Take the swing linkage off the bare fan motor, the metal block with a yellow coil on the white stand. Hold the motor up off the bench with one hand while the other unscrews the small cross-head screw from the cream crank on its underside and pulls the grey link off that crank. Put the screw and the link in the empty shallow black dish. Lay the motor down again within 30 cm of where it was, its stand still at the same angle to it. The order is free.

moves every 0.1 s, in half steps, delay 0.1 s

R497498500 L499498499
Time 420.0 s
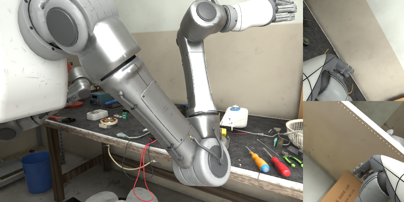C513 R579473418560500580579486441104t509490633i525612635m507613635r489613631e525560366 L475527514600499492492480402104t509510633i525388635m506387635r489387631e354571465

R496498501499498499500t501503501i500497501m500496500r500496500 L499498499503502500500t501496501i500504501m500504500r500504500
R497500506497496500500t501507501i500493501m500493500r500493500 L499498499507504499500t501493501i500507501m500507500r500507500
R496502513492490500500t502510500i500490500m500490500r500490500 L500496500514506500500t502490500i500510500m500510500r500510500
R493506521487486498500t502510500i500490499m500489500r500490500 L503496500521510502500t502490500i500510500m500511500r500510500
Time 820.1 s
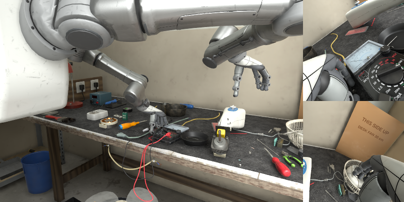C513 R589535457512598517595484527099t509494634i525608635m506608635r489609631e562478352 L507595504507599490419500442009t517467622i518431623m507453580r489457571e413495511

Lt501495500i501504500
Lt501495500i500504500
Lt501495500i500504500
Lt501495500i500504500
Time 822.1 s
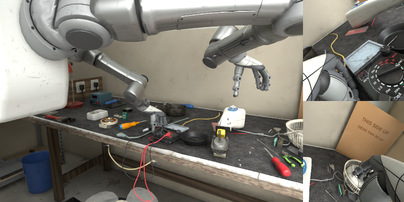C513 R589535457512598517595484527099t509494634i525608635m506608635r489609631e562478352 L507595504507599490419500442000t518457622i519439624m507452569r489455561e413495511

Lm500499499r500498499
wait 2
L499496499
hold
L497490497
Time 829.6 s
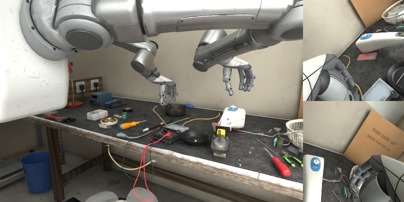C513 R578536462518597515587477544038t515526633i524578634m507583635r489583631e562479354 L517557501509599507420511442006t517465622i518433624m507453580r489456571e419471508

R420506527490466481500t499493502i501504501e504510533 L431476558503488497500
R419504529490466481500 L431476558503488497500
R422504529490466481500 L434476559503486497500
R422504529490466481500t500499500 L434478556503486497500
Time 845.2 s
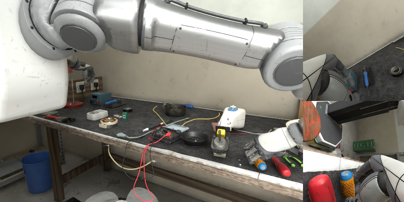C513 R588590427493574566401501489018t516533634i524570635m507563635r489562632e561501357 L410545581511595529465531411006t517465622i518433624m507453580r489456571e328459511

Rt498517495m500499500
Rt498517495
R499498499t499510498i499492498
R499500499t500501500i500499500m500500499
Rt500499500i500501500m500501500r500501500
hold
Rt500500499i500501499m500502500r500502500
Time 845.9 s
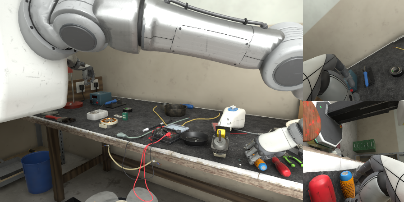C513 R588590426493574567401501489020t515531634i525572636m507563635r489562632e561502357 L410545581511595529465531411006t517465622i518433624m507453580r489456571e328459511

Rt500499500i500501500r500502500
Rt499496500i500505500m500505500r500505500
Rt499491500i500507500m500511500r500510500
Rt499493500m500512500r500513500
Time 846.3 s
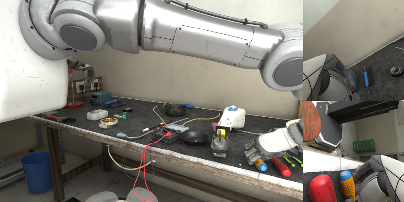C513 R588590426493574566401501489027t515528634i525575635m507567635r489567631e561502357 L410545581511595529465531411006t517465622i518433624m507453580r489456571e328459511

Rt500497500i500502500
Ri500499500m499504500
hold
hold
R497488500t499497500i500503500m500503500r500504500
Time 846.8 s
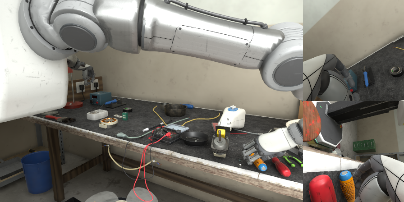C513 R588590426493574566401501489039t514523634i525578635m506578635r489578632e561502357 L410545581511595529465531411006t517465622i518433624m507453580r489456571e328459511

R497476500t499494500i500507500m500507500r500507500
R499456499t498491500i500510500m500510500r500510500
R499442496t499492500
R507426490
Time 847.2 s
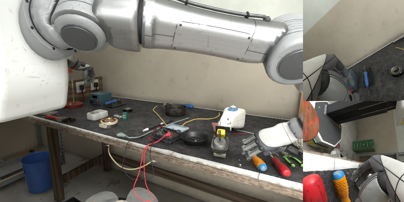C513 R588584426493574566401501489054t513516634i525586635m506586635r489587632e561498355 L410545581511595529465531411006t517465622i518433624m507453580r489456571e328459511

R516416482
R526408472
R533404465
R537400461
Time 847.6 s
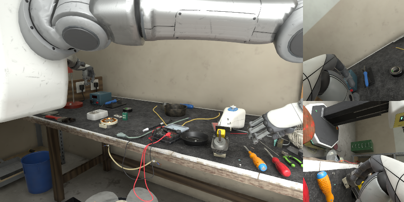C513 R592567422493574566401501489059t512513634i525588635m506589635r489589632e562488350 L410545581511595529465531411006t517465622i518433624m507453580r489456571e328459511

R537402461e499460493 Le506502503
R536404462
R534412467
R524434473
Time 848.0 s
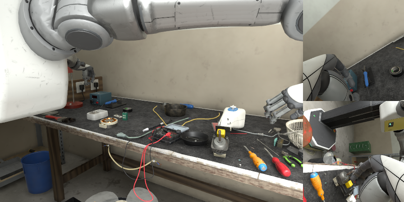C513 R600548415493574567401501489059t512513634i525588635m506589635r489589632e561479346 L410545581511595529465531411006t517465622i518433624m507453580r489456571e329459511

R514456483
R506478492
hold
hold
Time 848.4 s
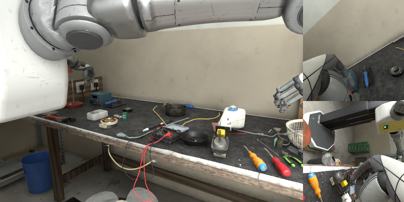C513 R604540411493574566401501489059t512513634i525588635m506589635r489589632e561476345 L410545581511595529465531411006t517465622i518433624m507453580r489456571e329459511

hold
hold
hold
hold
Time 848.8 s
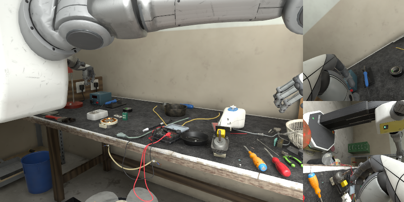C513 R604540411493574566401501489059t512513634i525588635m506589635r489589632e561476345 L410545581511595529465531411006t517465622i518433624m507453580r489456571e329459511

hold
hold
hold
hold
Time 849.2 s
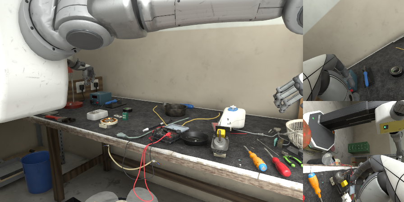C513 R604540411493574566401501489059t512513634i525588635m506589635r489589632e561476345 L410545581511595529465531411006t517465622i518433624m507453580r489456571e329459511

done
